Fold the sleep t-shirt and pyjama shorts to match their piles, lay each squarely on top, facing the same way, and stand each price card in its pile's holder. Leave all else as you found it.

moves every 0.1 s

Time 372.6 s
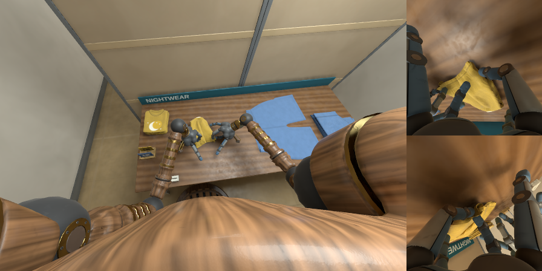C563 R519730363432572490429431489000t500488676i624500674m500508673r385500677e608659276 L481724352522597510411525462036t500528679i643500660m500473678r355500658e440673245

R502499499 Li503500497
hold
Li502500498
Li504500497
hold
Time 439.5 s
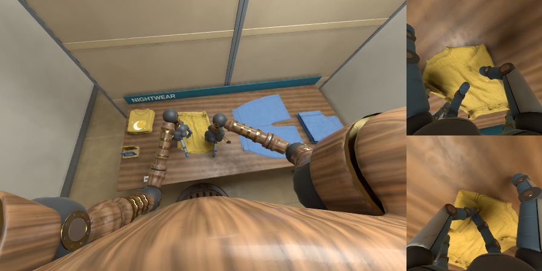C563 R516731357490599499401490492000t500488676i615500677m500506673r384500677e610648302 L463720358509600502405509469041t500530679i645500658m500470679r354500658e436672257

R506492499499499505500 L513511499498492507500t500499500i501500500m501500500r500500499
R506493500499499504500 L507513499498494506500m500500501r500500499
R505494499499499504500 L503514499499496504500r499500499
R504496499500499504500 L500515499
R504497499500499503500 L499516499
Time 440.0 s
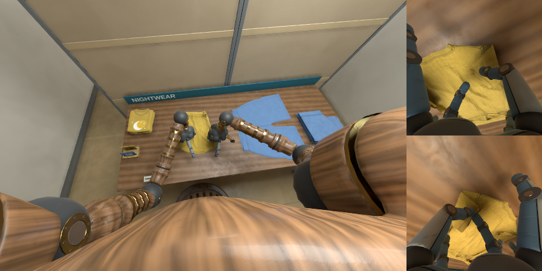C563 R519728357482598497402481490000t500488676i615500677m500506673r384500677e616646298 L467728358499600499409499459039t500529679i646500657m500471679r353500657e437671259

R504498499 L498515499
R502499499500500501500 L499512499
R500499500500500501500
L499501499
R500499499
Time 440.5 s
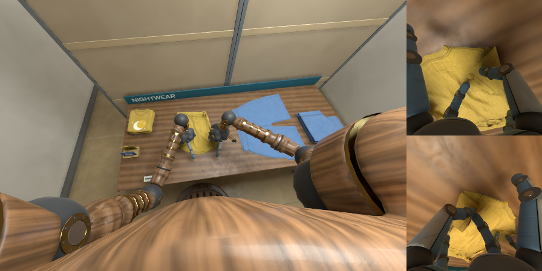C563 R520727357479598497403479490000t500488676i615500677m500506673r384500677e617646297 L467733358499600500409499459039t500529679i646500657m500471679r354500657e437671259

hold
hold
L500501499
L500503499
L499506499
L499507499
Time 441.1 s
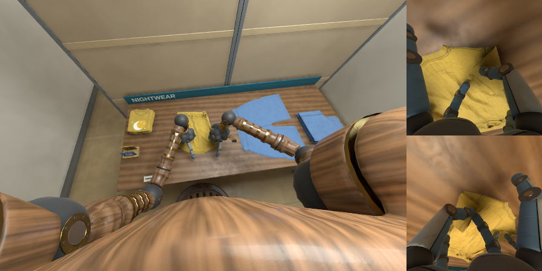C563 R520727357479598497403479490000t500488676i615500677m500506673r384500677e617646297 L467735358499600500409499459039t500529679i646500657m500471679r354500657e437671258

L499506498
L499504499
hold
L500500499
Lm500500499
hold
Lm500501499
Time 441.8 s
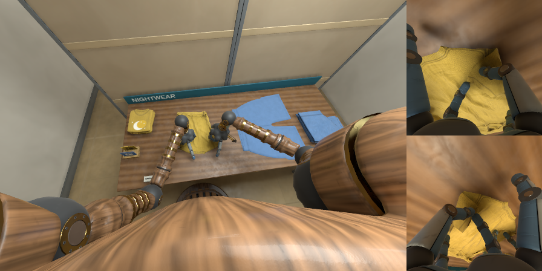C563 R520727357479598497403479490000t500488676i615500677m499506673r384500677e617646297 L467737358499600500409499459038t500529679i646500657m500471679r354500657e437671258

L498500498t500495498i498500502m500509497r503500502
Lt500487494i495500505m500519491r507500506
L498500498t500479489i493500506m500530483r508500506
L497500498t500477486i492500507m500532478r508500506
Lt500484490i492500506m500522485r508500506
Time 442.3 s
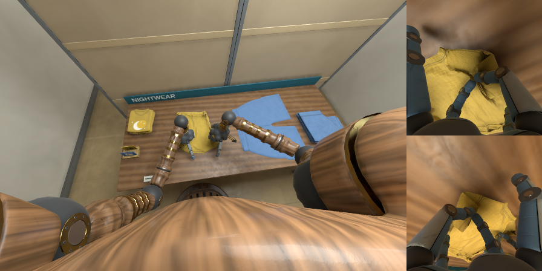C563 R520727357479598497403479490000t500488676i615500677m499506673r384500677e617646297 L466737358499600500409499459000t500512671i640500663m500493667r362500664e437671258

L498499499i492500506m500516489r508500505
L498499498i492500506m500517489r508500505
L497499498t500486492i492500505m500518488r508500505
L497499498t500484492i494500504m500518490r508500505
Lt500487495i497500502m500513495r508500504
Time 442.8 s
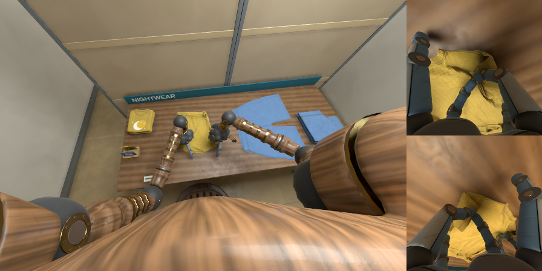C563 R520727357479598497403479490000t500488676i615500677m499506673r384500677e617646297 L465737357499600500409499459000t500513674i628500672m500495668r373500671e437671257

L498500498t500489496i496500502m500511497r508500504
L497500498t500489495m500508498r506500503
L497499498500500499500t500491496i502500498m500503500r497500499
Lt500496498i514500491m500496503r486500492
L498500498t500501502i516500489m500491506r479500487
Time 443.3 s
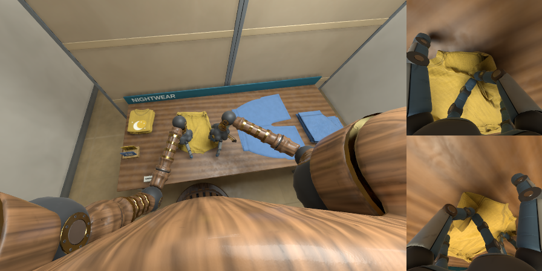C563 R520727357479598497403479490000t500488676i615500677m499506673r384500677e617646297 L464736357500600500409500459000t500513677i629500671m500493673r376500673e437672256

L497500498t500499500i517500487m500495503r479500485
Lt500492496i507500494m500509495r491500494
L497500499t500483489i501500499m500523484r504500503
L497500498t500477484i495500504m500532474
Lt500477484i493500505m500532474r508500506
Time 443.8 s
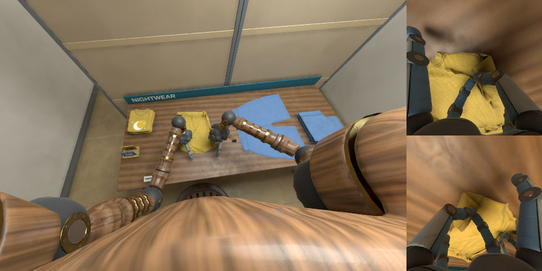C563 R520727357479598497403479490000t500488676i615500677m499506673r384500677e617646297 L463737356500600500409500459000t500509676i637500665m500490676r363500665e437672255

L497499498i494500504r508500505
Li496500503r508500505
Lr508500505
L499500499i502500499r508500505
Lr509500505
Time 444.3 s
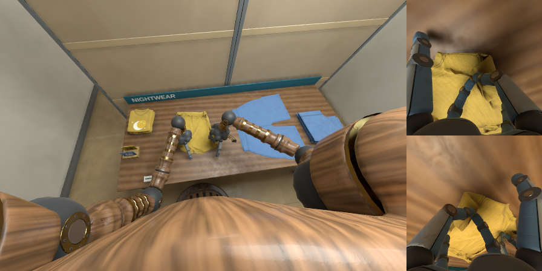C563 R520727357479598497403479490000t500488676i615500677m499506673r384500677e617646297 L463737356500600500409500459000t500509676i629500671m500490676r374500672e437672255

Lr509500504
Lr507500503
Lr505500502
Li499500500
hold
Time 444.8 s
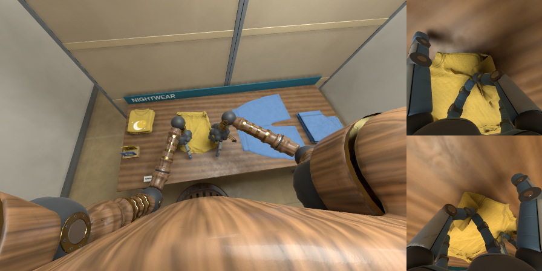C563 R520727357479598497403479490000t500488676i615500677m499506673r384500677e617646297 L463737356500600500409500459000t500509676i628500671m500490676r384500676e437672255

Li499500501
Li495500503
hold
Li498500501
L499500499i499500501
Li498500501
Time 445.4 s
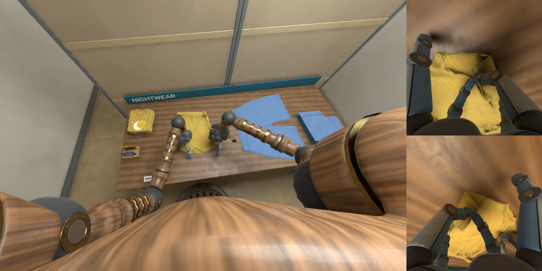C563 R520727357479598497403479490000t500488676i615500677m499506673r384500677e617646297 L463737356500600500409500459000t500509676i625500673m500490676r384500676e437672255

Li499500500
Li502500498
Li500500499
Li496500502
L499499499i494500503
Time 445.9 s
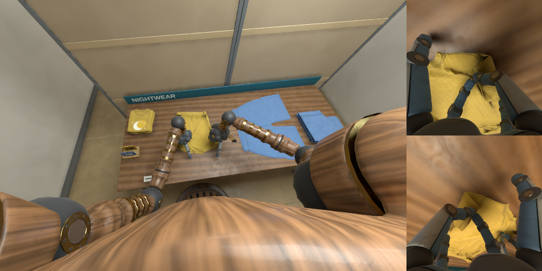C563 R520727357479598497403479490000t500488676i615500677m499506673r384500677e617646297 L463737356500600500409500459000t500509676i623500674m500490676r384500676e437672255

L497495498i494500503
L495491497501501499500
L494488497501502498500i497500501
L493487496501503497500i498500501
L491487496502503495500
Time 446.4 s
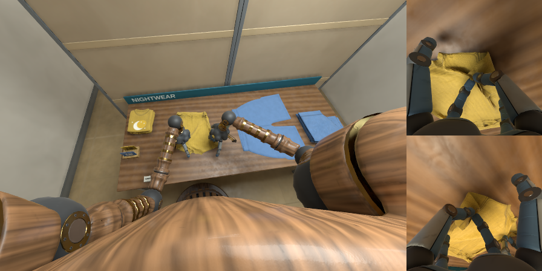C563 R520727357479598497403479490000t500488676i615500677m499506673r384500677e617646297 L460732355503600501408503462000t500509676i616500677m500490676r384500677e437672253

L491489496503503493500
L492492496502503493500
L493495497502503495500
L495497498502502496500
L497499498
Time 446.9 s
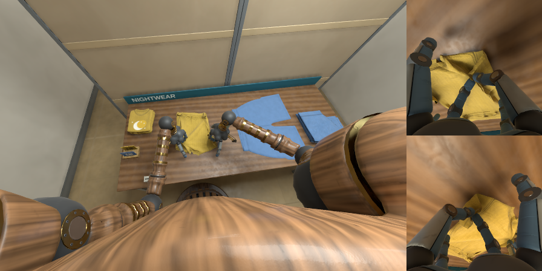C563 R520727357479598497403479490000t500488676i615500677m499506673r384500677e617646297 L457728354514599505407515467000t500509676i616500677m500490676r384500677e438673248

L498500498500500499500
hold
hold
hold
L500499499
hold
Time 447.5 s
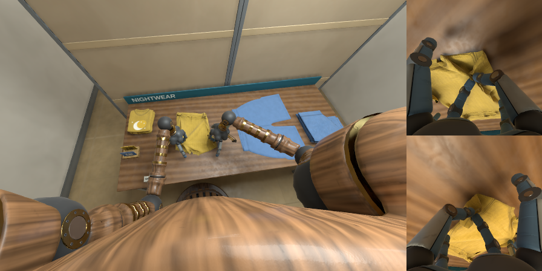C563 R520727357479598497403479490000t500488676i615500677m499506673r384500677e617646297 L457728354515599505407516467000t500509676i616500677m500490676r384500677e438673247

L500500499
L499501499500500501500
L499502499
L500502499499499501500
L501502499499499502500
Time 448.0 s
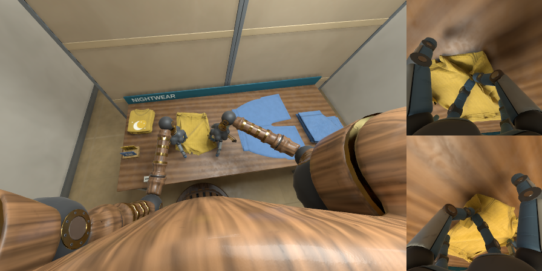C563 R520727357479598497403479490000t500488676i615500677m499506673r384500677e617646297 L457729354513599504407513466000t500509676i616500677m500490676r384500677e438673248

L501502499500499502500
L501503499500499502500
L502503500499498502500
L503503501499498503500
L504503501499498503500
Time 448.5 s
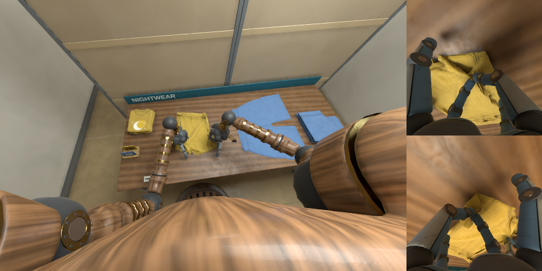C563 R520727357479598497403479490000t500488676i615500677m499506673r384500677e617646297 L458731355508600503407508464000t500509676i616500677m500490676r384500677e438673249

L504503501499498503500
L505503501499498503500
L506504501499498503500
L506504502499498503500t500479485m500531475
L506503502499499503500t500480485m500530476
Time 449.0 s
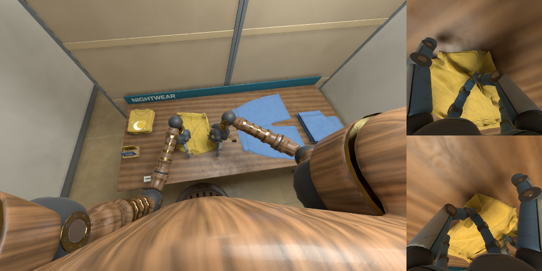C563 R520727357479598497403479490000t500488676i615500677m499506673r384500677e617646297 L462734356501600501408502460000t500509676i616500677m500490676r384500677e437672253

L507502502499499502500t500483488i503500498m500527480r497500499
L509501503t500496495i514500492m500511491r487500494
L507499503t500507501i517500491m500496500r478500487
L503496502t500517503i522500486m500483503r479500486
L501494500t500521504i518500487m500477505r484500489
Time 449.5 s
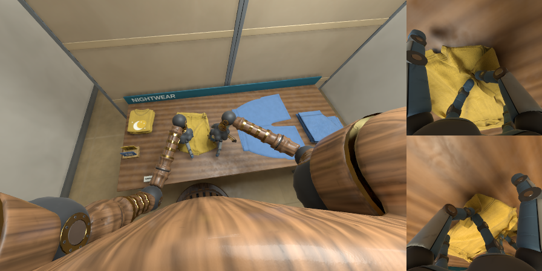C563 R520727357479598497403479490000t500488676i615500677m499506673r384500677e617646297 L465733357500600500409500459018t500520678i636500666m500482676r363500664e437671257

L500493499t500515503m500483504r489500492
L499493499t500505501i507500494m500493502r493500495
L499494499m500499500
L499494499
L499494499
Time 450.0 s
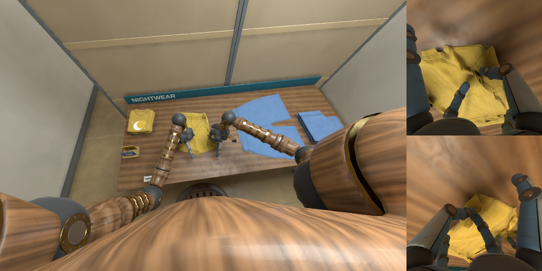C563 R520727357479598497403479490000t500488676i615500677m499506673r384500677e617646297 L465730357500600500409500459039t500529679i646500658m500471679r355500659e437671257

L499496499r498500498
hold
hold
R502500499
R505500499500499501500
R508500499500499502500
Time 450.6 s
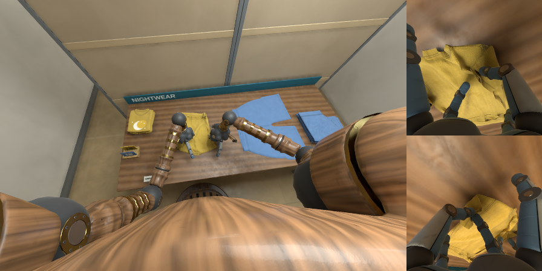C563 R521727357479598497403479489000t500488676i615500677m499506673r384500677e618645296 L465729357500600500409500459039t500529679i646500658m500471679r356500659e437671257

R511500498500500502500
R514501499500500503500
R516501500499499504500
R519502500499499504500
R519503501500498504500
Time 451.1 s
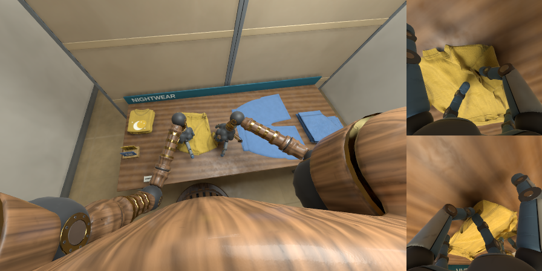C563 R529728357473596496405473488000t500488676i615500677m499506673r384500677e624643291 L465729357500600500409500459039t500529679i646500658m500471679r356500659e437671257

R519503501500498504500
R518503501500499503500
R514503501500499503500
R511503500500499502500
R508502500500499501500
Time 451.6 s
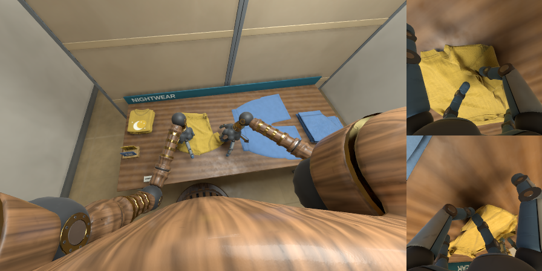C563 R538730358467594495407467486000t500488676i615500677m499506673r384500677e629640287 L465729358500600500409500459039t500529679i646500658m500471679r356500659e437671257

R506501500500499501500
R503500500
hold
hold
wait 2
L498499499501500498500
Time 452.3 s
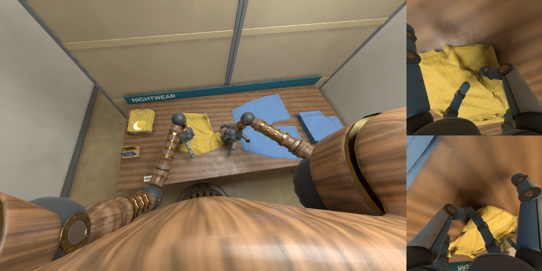C563 R540731358466594494407466485000t500488676i615500677m499506673r384500677e630640286 L465729357500600500409500459039t500529679i646500658m500471679r356500659e437671257

L497499498502500496500
L495500498503500493500
L494500498505500490500
L494501497506500487500
L495503497506500486500
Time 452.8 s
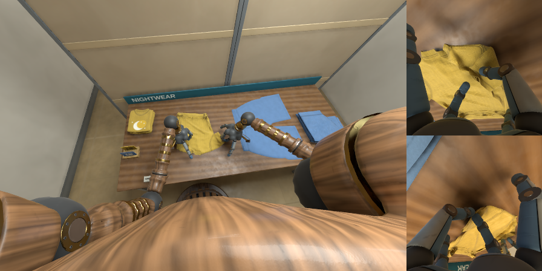C563 R540731358466594494407466485000t500488676i615500677m499506673r384500677e630640286 L463730357516598507410517460039t500529679i646500658m500471679r356500659e438673249

L496503498506500487500
R500499499 L497504498505500489500
L498508499503500494500
L499511499
L499507499501499499500
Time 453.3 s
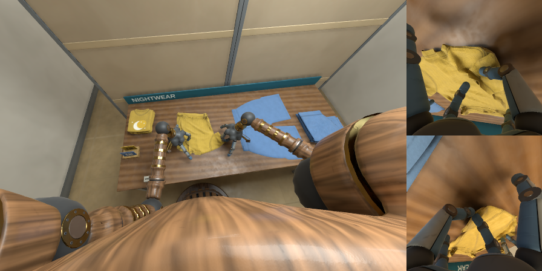C563 R540731359466594494407466485000t500489676i615500677m499506673r384500677e630639286 L463734357531594513414534462039t500529679i646500658m500471679r356500659e439673244

hold
L499500499500500500500
hold
hold
R500499499 Lt500501500
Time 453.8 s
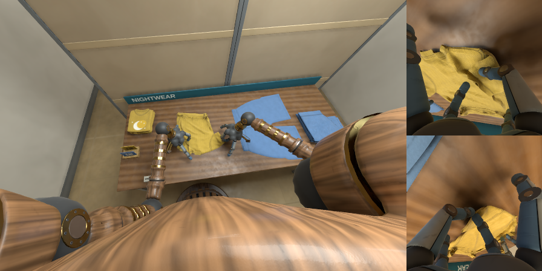C563 R540731359466594494407466485000t500489676i615500677m499506673r384500677e630639286 L463734357531594514414534462038t500528679i646500658m500471679r356500659e439673243

R502500499
R505500500
R506500500
R508500500
R510500501
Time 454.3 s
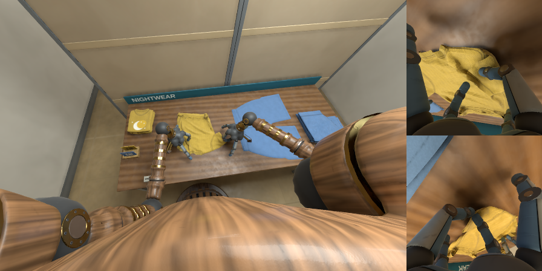C563 R543731359466594494407466485000t500489676i615500677m499506673r384500677e632639285 L463734357531594514414534462038t500528678i646500658m500471679r356500659e439673243

R511500501
R511500501 Lt500502501
R510500501
R508500501
R506500500
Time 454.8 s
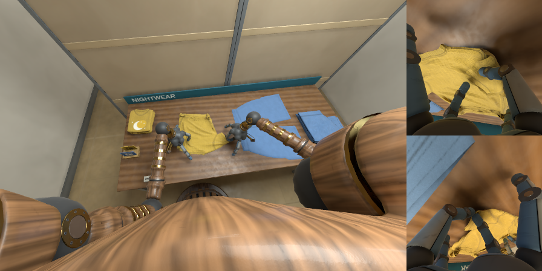C563 R549732360466594494407466485000t500489676i615500677m499506673r384500677e634637284 L463734357531594514414534462038t500528679i646500658m500471679r356500659e439673243

R504500499
R502499499
Lt500502501
R500499499
hold
Lt500503501
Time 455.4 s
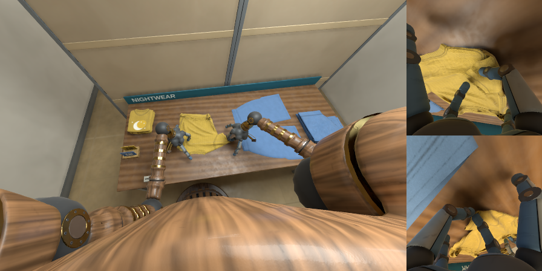C563 R550732360466594494407466485000t500489676i615500677m499506673r384500677e634637284 L463734357531594514414534462038t500529679i646500658m500471679r356500659e439673243

L500500499500500501500
L501500499500501502500t500504501m500499500
L502500500499502503500t500506501m500498500
L503500500498502504500t500505501
L503501500498502505500t500508501m500495500
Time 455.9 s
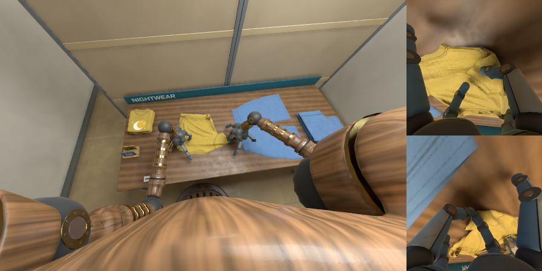C563 R550732360466594494407466485000t500489676i615500677m499506673r384500677e634637284 L464734358526596511412528463043t500532679i646500658m500469679r356500659e438673245

L504502500497503506500t500505501m500498500
R499499499 L504501500497503508500t500508501m500496500
L503501500497502509500t500508502m500497500
L502502499497501508500
L501503500496500508500
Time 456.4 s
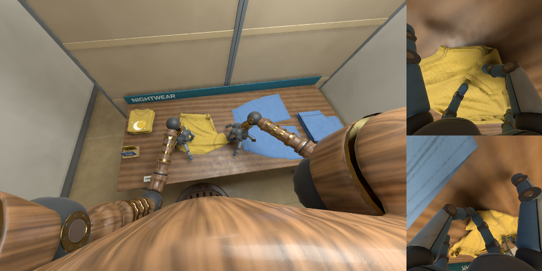C563 R550732360466594494407466485000t500489676i615500677m499506673r384500677e634637284 L465735358511599504407512465054t500538679i646500658m500465679r356500659e437672251

L501503500497500507500
L500502499498500506500t500503501
L500502499499500504500
L500502499499500503500t500502501
Lt500501501
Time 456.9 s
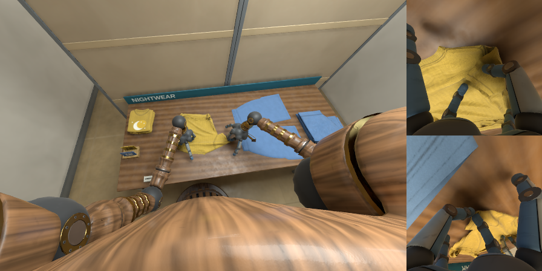C563 R550732360466594494407466485000t500489676i615500677m499506673r384500677e634637284 L465736358502600501407502465054t500538679i646500658m500464679r356500659e437672256

hold
hold
L498500498t500499500r498500498
Lt500490496i497500502m500513495r500500499
L497501498t500480491i492500506m500527487r503500502
L497500498t500473485i492500506m500538477r506500505
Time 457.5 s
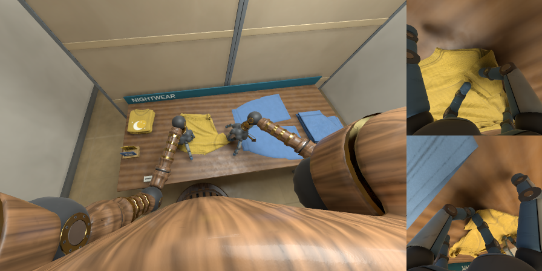C563 R550732360466594494407466485000t500489676i615500677m499506673r384500677e634637284 L465737357502600501407502465022t500523673i641500661m500482671r361500664e437672256

L497499499t500479488i492500506m500530481r506500505
L498499499t500488494i492500506m500516491r505500504
L498499498t500495499i492500505m500505500r505500503
L497499498t500518511i511500492m500476517r488500490
L497500498t500515510m500477515
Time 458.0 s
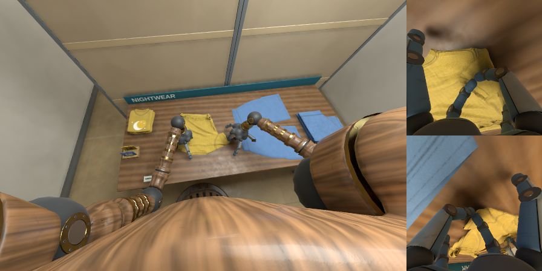C563 R550732360466594494407466485000t500489676i615500677m499506673r384500677e634637284 L463736357502600501407502464011t500519674i639500664m500489671r362500665e437672255

L498500498t500510508m500480513
L498499498
L497499498t500497500m500500502
L497500498t500498499
L497500498t500498500
